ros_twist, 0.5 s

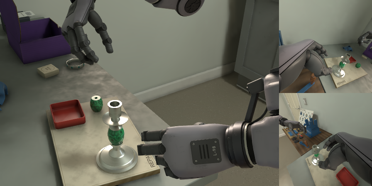R 557 -233 248, -24 52 -82, 91 42 0, 48, tips 15 16 124, 23 79 126, 5 78 125, -11 40 66, -27 38 60. L 586 50 196, -14 -78 -61, -96 26 -11, 44, tips 15 -18 124, 23 -76 126, 5 -77 125, -11 -40 66, -27 -38 60. Base. Camera 870 392 562, -48 -71 -52, -83 56 0

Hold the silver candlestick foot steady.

right_twist: {linear: {x: 0.000, y: 0.000, z: -0.013}, angular: {x: 0.00, y: 0.00, z: 0.00}}
right_gripper: {position: 0.047}
right_thumb: {thumb_x: 0.000, thumb_y: 0.000, thumb_z: 0.000}
right_index: {index_x: 0.000, index_y: 0.000, index_z: 0.000}
right_middle: {middle_x: 0.000, middle_y: 0.000, middle_z: 0.000}
right_ring: {ring_x: 0.000, ring_y: 0.000, ring_z: 0.000}
right_little: {little_x: 0.000, little_y: 0.000, little_z: 0.000}
left_twist: {linear: {x: -0.001, y: 0.000, z: -0.013}, angular: {x: 0.00, y: 0.00, z: 0.00}}
left_gripper: {position: 0.043}
left_thumb: {thumb_x: 0.000, thumb_y: 0.000, thumb_z: 0.000}
left_index: {index_x: 0.000, index_y: 0.000, index_z: 0.000}
left_middle: {middle_x: 0.000, middle_y: 0.000, middle_z: 0.000}
left_ring: {ring_x: 0.000, ring_y: 0.000, ring_z: 0.000}
left_little: {little_x: 0.000, little_y: 0.000, little_z: 0.000}
cmd_vel: {linear: {x: 0.000, y: 0.000}, angular: {z: 0.000}}
